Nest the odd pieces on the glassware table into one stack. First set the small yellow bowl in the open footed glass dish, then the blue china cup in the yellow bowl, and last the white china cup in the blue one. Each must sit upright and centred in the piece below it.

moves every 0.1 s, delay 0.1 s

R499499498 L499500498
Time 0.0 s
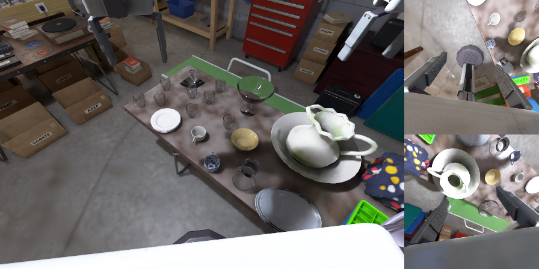C555 R596554343500600500401500489104e594484281 L464553336500600500599500511104e434480279

R500499498
R504499496501501500500
R511498492502501500500
R519498487503502501500 L499499498
R526500483504503501500
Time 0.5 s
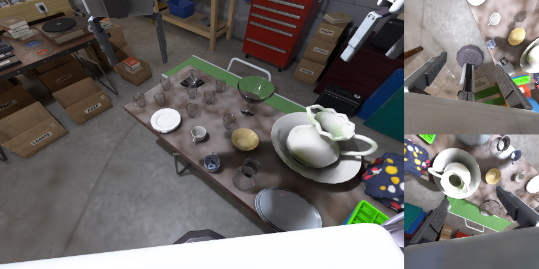C555 R599554342500600502401500490104e597484278 L464554335500600500599500511104e434480279

R530503480505503502500
R532507477506503502500e531510469
R532513475506503503500e534516465
R529519475507502504500e538524464
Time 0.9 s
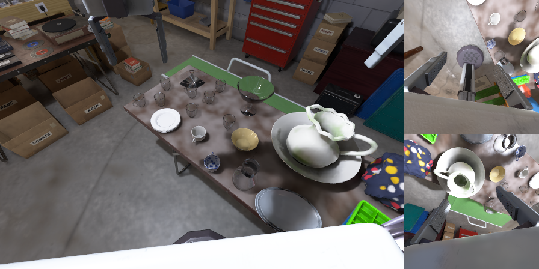C555 R611555335497600508400497494104e609488267 L464553335500600500599500511104e434480279

R523526478508500506500e540533464
R513532482509499507500
R502536489509497507500
R490538496510495507500
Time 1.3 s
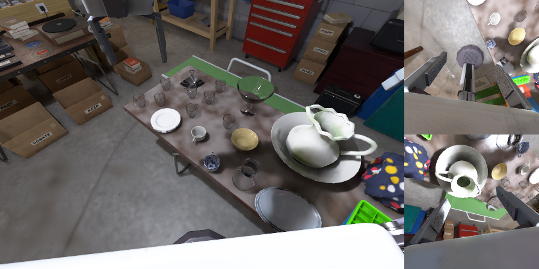C555 R621566326489597520401490494104e625501252 L463553336500600500599500511104e434480279

R478536505511492508500e526556487
R465533512512490508500
R454527518513489508500
R446519522514488507500e511558513
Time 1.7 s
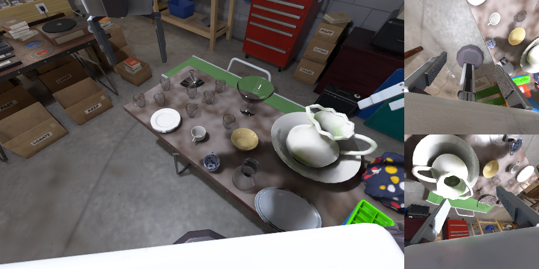C555 R613581328475591532404480481104e637524246 L463553336500600500599500511104e433480279

R441511523515487506500e505554522
R438503522515486505500e500548525
R438495521515487505500e497540529
R441490517514488504500e494531530
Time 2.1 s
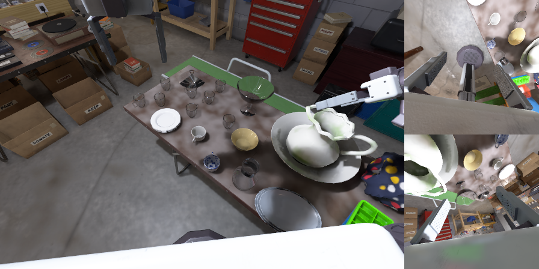C555 R590587338460581544411478460104e639546253 L463553336500600500599500511104e433480279

R446487513513489503500e492524528
R454487509511490502500e491518527
R464488506508493502500
R475490503506495502500
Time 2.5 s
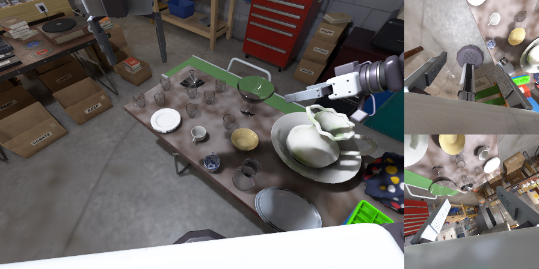C555 R568583344449570550420483443104e636556264 L463553336500600500599500511104e434480279

R486494501504497501500
R494497499
hold
hold
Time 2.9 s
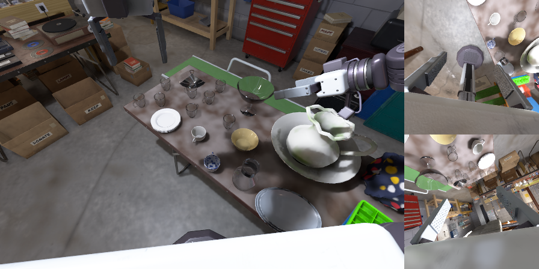C555 R561580345446566552423485438104e635559268 L463554336500600500599500511104e434480279

hold
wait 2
R499498498
hold
hold
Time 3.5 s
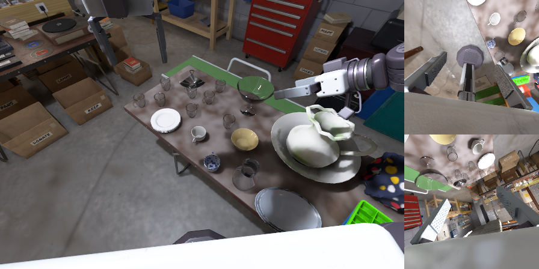C555 R561580345446566552423485438104e635559268 L463554336500600500599500511104e434480279

R498499498
hold
hold
R499500498 L499500499
R499503498e500504501 L499503499e503505502
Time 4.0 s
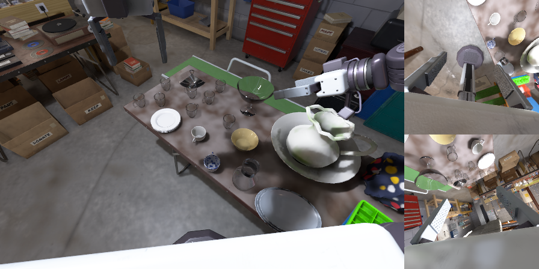C555 R561580345446566552423485438104e635559268 L463554336500600500599500511104e434480279

R500509498e500510501 L499510498e502511502
R500516499e499518501 L499517498e502518502
R499522499e500522500 L499522498e500523503
R499526499e500523499 L499526499e499525504
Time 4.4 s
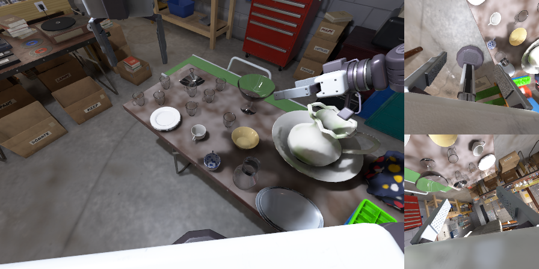C555 R561581345446566552423485438104e635558268 L463554336500600500599500511104e433479279

R499523499e500522500 L499524499e500523503
R499520498e500522501 L499521498e501522502
R499518498e499522502 L499518498e503521501
R499519498e499522502 L499519498e503521501
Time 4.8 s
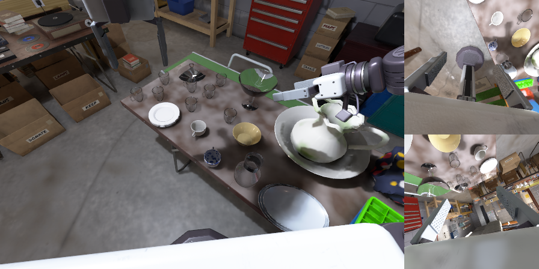C555 R561582345446566552423485438104e635558267 L463556336500600500599500511104e433480280

R499520499e499522502 L499520498e502522502
R499519499e499522502 L499520498e502522501
R499519499e499522502 L498520499e503522501
R499520498e499523502 L499521499e503523501
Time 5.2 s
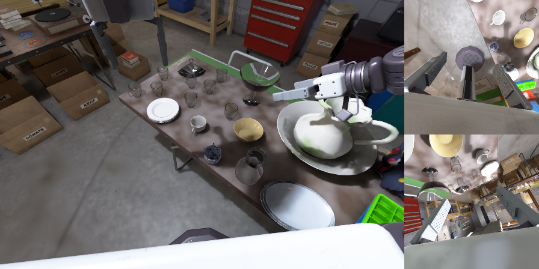C555 R561582345446566552423485438104e635558267 L463555336500600500599500511104e433480280

R499521498e499524502 L499521498e502523502
R499520499e499523502 L499520498e502522502
R499520499e499522502 L499520498e502521502
R499518499e499521502 L499519499e503521501
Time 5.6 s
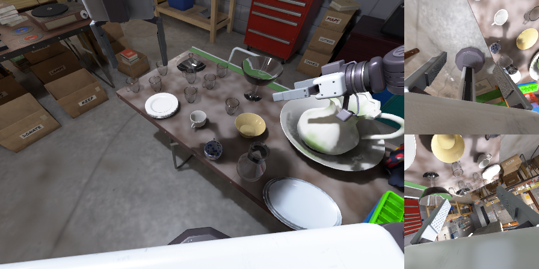C555 R561582345446566552423485438104e635558267 L463555336500600500599500511104e433480280

R499514498e498522504 L499515499e505520499
R500508498e498516505 L499508499e506514499
Re499508503
R499499499
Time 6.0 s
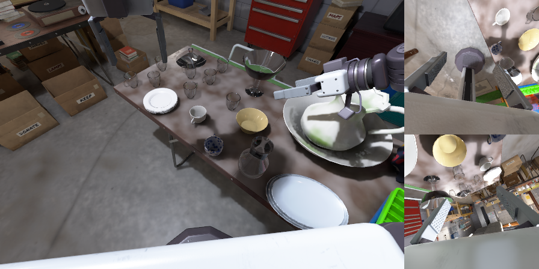C555 R561580345446566552423485438104e635558268 L463553336500600500599500511104e434480279

hold
hold
hold
R493510501498501495460e493502517
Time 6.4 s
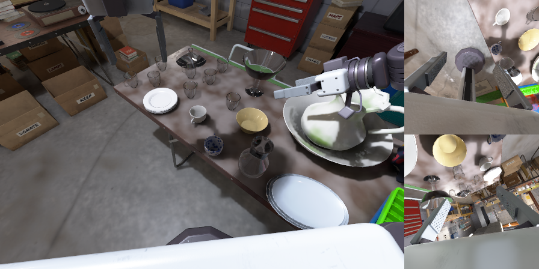C555 R561580345446566552423485438104e635559268 L463553336500600500599500511104e434480279

R487521503496503490460e485501534
R482525505495504487460e479498544
R482525505495504486460e480486540
R482524504495504485460e479471539
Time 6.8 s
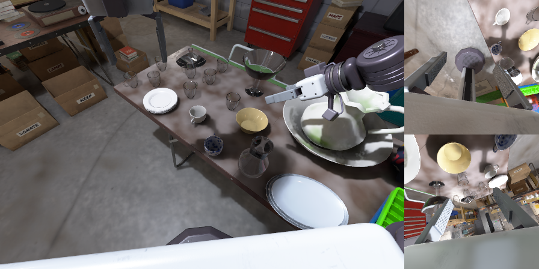C555 R556588346457576550419492442085e630559278 L463553336500600500599500511104e434480279

R483524503494504485460e476464539 Le502501502
R483524503494504485461e468462540
R482526504494505483500e459460544 L499499498e502501501
R480528504493505482500e447461547
